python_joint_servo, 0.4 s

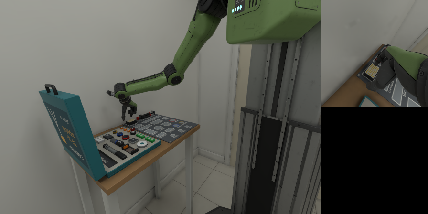R joints 9 38 68 -94 134, 368 -579 863, 17 -21 -96, -77 -64 0, 38, tips 15 10 124, 15 82 125, 6 43 74, -10 40 66. Torso joints 831. Base. Camera 501 303 1159, -36 -89 -27, -92 39 -6
arm.servo_j([0.157, 0.660, 1.180, -1.639, 2.334])
arm.gripper.move(0.038)
arm.move_thumb(0.015, 0.010, 0.124)
arm.move_index(0.015, 0.082, 0.125)
arm.move_middle(0.006, 0.043, 0.074)
arm.move_ring(-0.010, 0.040, 0.066)
torso.move(0.831)
base.move(0.000, 0.000, 0.000)

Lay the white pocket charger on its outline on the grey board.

arm.servo_j([0.081, 0.659, 1.335, -1.531, 2.133])
arm.gripper.move(0.034)
arm.move_thumb(0.015, 0.012, 0.124)
arm.move_index(0.015, 0.080, 0.125)
arm.move_middle(0.006, 0.044, 0.074)
arm.move_ring(-0.010, 0.040, 0.065)
